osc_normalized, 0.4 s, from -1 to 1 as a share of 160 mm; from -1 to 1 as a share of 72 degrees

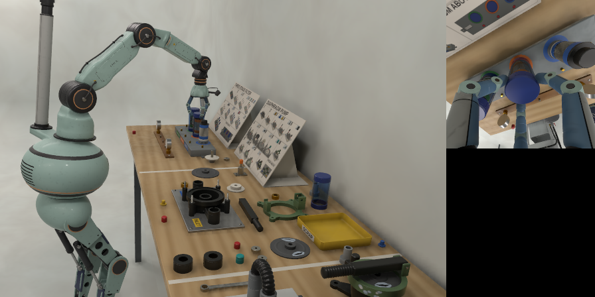R 582 -58 149, -1 0 -100, -100 -8 1, 52, tips 0 -32 146, 32 18 146, -28 17 146. Base. Camera -825 -1632 641, 68 67 -30, 71 -70 5

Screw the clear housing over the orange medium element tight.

[0.000, 0.002, 0.000, 0.003, -0.001, 0.258, 0.08, 0.000, -0.088, 0.015, 0.080, 0.054, 0.017, -0.093, 0.050, 0.018, 0.000, 0.000, 0.000]
